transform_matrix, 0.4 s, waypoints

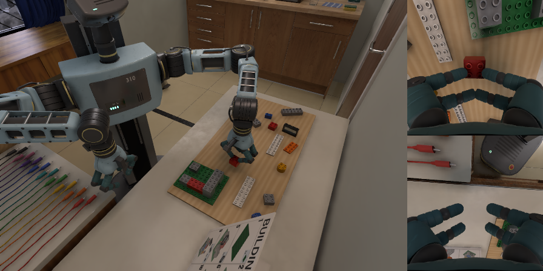R 385 -133 877, 0 0 -100, -50 87 0, 32, tips 19 -24 109, 19 24 109, -19 24 109, -19 -24 109. L 485 259 826, 0 0 -100, -96 -29 0, 20, tips 19 17 109, 19 -19 109, -19 -6 105, -19 7 104. Base. Camera 870 -123 1451, -61 38 -69, 54 84 -2
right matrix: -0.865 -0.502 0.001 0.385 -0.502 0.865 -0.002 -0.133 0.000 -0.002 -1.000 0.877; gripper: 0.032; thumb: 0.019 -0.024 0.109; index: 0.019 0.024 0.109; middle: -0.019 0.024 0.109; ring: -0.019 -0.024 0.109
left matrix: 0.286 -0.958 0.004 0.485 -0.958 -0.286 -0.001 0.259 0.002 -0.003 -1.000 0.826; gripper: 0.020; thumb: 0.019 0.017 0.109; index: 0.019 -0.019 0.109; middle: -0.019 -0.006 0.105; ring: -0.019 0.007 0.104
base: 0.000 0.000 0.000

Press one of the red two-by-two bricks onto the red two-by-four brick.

right matrix: -0.865 -0.502 0.000 0.385 -0.502 0.865 -0.002 -0.133 0.001 -0.002 -1.000 0.877
left matrix: 0.881 -0.474 0.001 0.481 -0.474 -0.881 0.003 0.179 -0.001 -0.003 -1.000 0.833; gripper: 0.005; thumb: 0.019 0.010 0.104; index: 0.019 -0.007 0.101; middle: -0.019 -0.003 0.103; ring: -0.019 0.004 0.102
